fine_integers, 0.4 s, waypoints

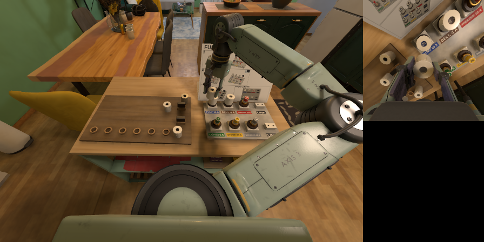R 690 -136 157, -1 1 -100, -64 -77 0, 41. Base. Head 1 53. Camera 230 1 537, 60 1 -80, 1 -100 0
68975,-13632,15699,-29506,10702,124,4065,0,0,0,135,9317

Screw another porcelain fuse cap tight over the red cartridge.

71536,-30438,15335,-31033,5052,-70,3510,-15,-5,0,143,9309
